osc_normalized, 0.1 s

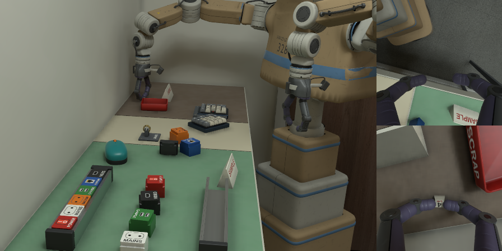R 462 -465 858, -1 0 -100, 77 64 0, 11, tips 0 -14 131, 0 14 131. L 338 276 948, 0 0 -100, 27 96 0, 39, tips 0 29 130, 0 -27 131. Base. Camera 1212 1174 1355, -48 -82 -32, -87 50 4

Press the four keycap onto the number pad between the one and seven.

[0.000, 0.000, 0.000, 0.000, 0.000, 0.000, 1.00, 0.000, 0.027, -0.012, 0.000, -0.032, -0.011, 0.000, 0.000, 0.000, 0.000, 0.000, 0.000, 0.38, 0.000, 0.000, 0.000, 0.000, 0.000, 0.000, 0.000, 0.000, 0.000]
